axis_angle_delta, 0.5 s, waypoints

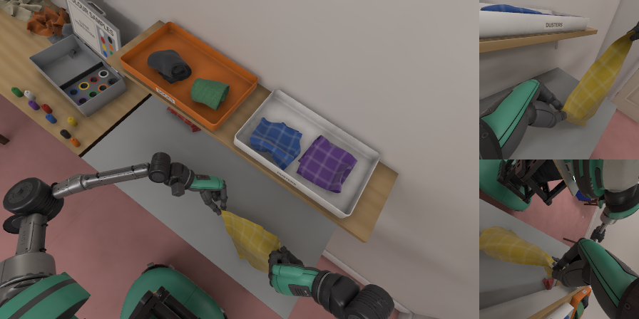R 449 -111 363, 58 42 -70, -79 51 -34, 0, tips 15 40 125, 17 51 125, 6 45 63, -10 43 56, -22 42 51. L 474 75 221, -28 -63 -73, -89 45 -4, 0, tips 15 -39 125, 17 -52 126, 6 -45 63, -10 -43 56, -22 -42 51. Base. Camera 322 3 978, 38 15 -91, 58 -81 11

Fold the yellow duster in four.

right position: 0.4 -1.1 -2.9; rotation: 0.06 -0.25 -0.97 8.9; thumb: 0.4 3.1 -1.5; index: 0.6 -3.0 -1.6; middle: 0.0 0.0 0.0; ring: -0.1 -0.1 0.1; little: 0.0 0.0 0.0
left position: -0.8 2.6 3.5; rotation: 0.83 -0.53 0.15 12.5; gripper: 0.0; thumb: 0.4 -3.1 -1.5; index: 0.6 3.0 -1.6; middle: 0.0 0.0 0.1; ring: 0.0 0.0 0.0; little: 0.1 0.1 0.0
base: 0.0 0.0 0.0
